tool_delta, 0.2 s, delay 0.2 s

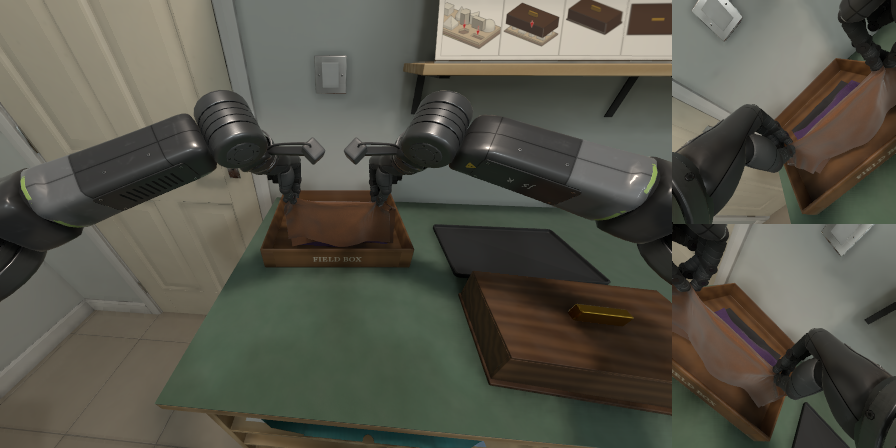R 93 245 440, 0 98 20, -21 -19 96, 0, tips 15 34 124, 23 45 124, 6 43 124, -10 43 56, -22 42 51. L -97 242 439, 0 98 21, -20 20 -96, 0, tips 20 -39 123, 20 -53 126, 5 -36 119, -10 -43 56, -22 -42 51. Base. Head 0 26. Camera 412, 0 59 81, 100 0 0

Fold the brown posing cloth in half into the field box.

R503500529509502500500t504529487i496488494m498489493r500500500l500500500 L497501529491502500500t499475488i499517493m499503498r500500499l500500500 B500500500
